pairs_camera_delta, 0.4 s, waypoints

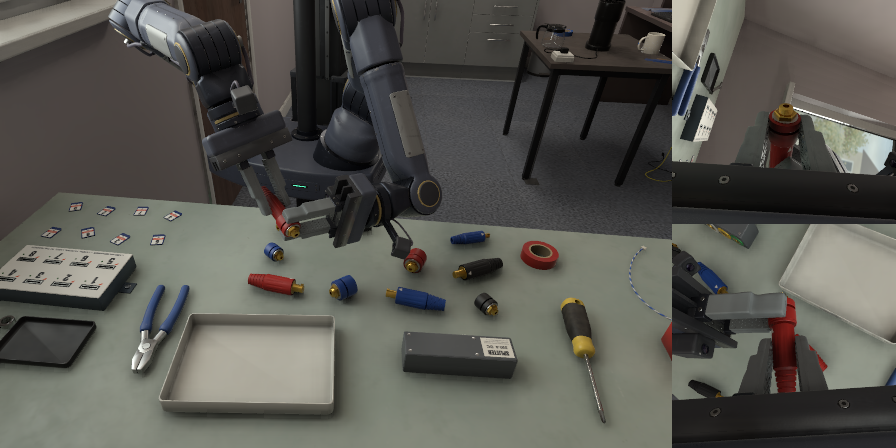R -91 -31 664, 36 90 25, -83 43 -36, 20. L -65 0 652, -87 21 -44, 20 -67 -71, 27. Camera 534, 1 -82 -58

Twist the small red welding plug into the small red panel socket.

R: position x=-2 y=+3 z=-1 rotation rx=+14.2 ry=+17.1 rz=-11.8 grip=-20 | L: position x=+0 y=+0 z=+0 rotation rx=-0.2 ry=+0.5 rz=+0.6 grip=-27
